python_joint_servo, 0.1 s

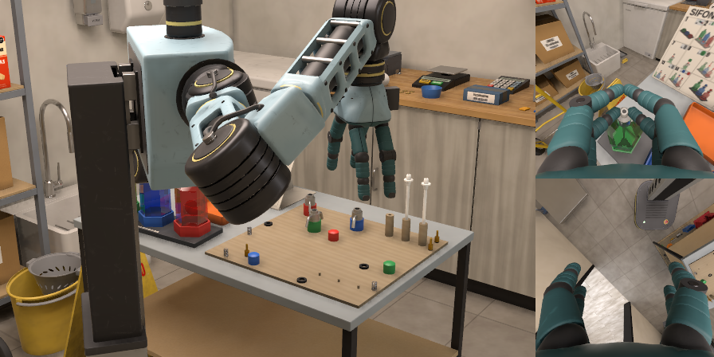R joints 108 104 -70 142 -62 115 134, 241 -339 485, 0 0 -100, 0 100 0, 112, tips 19 -66 131, 19 66 131, -19 66 131, -19 -66 131. L joints -12 14 107 83 41 -46 52, -36 812 236, 17 87 -47, 98 -20 0, 0, tips 18 5 131, 19 -8 130, -19 -13 131, -19 12 131. Torso joints 859. Base. Camera -138 -1297 839, 23 91 -33, 97 -25 -1
right.servo_j([1.877, 1.813, -1.227, 2.481, -1.079, 2.008, 2.337])
right.gripper.move(0.112)
right.move_thumb(0.019, -0.066, 0.131)
right.move_index(0.019, 0.066, 0.131)
right.move_middle(-0.019, 0.066, 0.131)
right.move_ring(-0.019, -0.066, 0.131)
left.servo_j([-0.203, 0.241, 1.865, 1.456, 0.712, -0.794, 0.903])
left.gripper.move(0.000)
left.move_thumb(0.018, 0.005, 0.131)
left.move_index(0.019, -0.008, 0.130)
left.move_middle(-0.019, -0.013, 0.131)
left.move_ring(-0.019, 0.012, 0.131)
torso.move(0.859)
base.move(0.000, 0.000, 0.000)

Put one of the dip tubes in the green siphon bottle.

left.servo_j([-0.203, 0.241, 1.866, 1.457, 0.712, -0.796, 0.904])
left.gripper.move(0.020)
left.move_thumb(0.018, 0.021, 0.131)
left.move_index(0.019, -0.021, 0.131)
left.move_middle(-0.019, -0.021, 0.131)
left.move_ring(-0.019, 0.021, 0.131)
